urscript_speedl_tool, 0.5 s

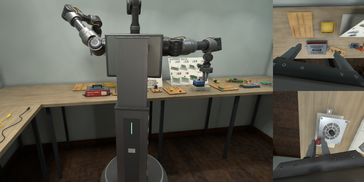R 644 443 1571, 0 100 -1, -49 1 87, 18. L -353 217 1612, 0 100 0, 100 0 -8, 110. Base. Camera 1356, 0 34 94, 100 0 0

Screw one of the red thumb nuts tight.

speedl(in_tool([0.000, 0.000, 0.001, 0.00, -0.01, 0.03]), a=5) # right
rq_move(179) # right
speedl(in_tool([0.000, 0.000, 0.000, 0.00, 0.00, 0.00]), a=5) # left
rq_move(0) # left
set_base([0.000, 0.000, 0.000])
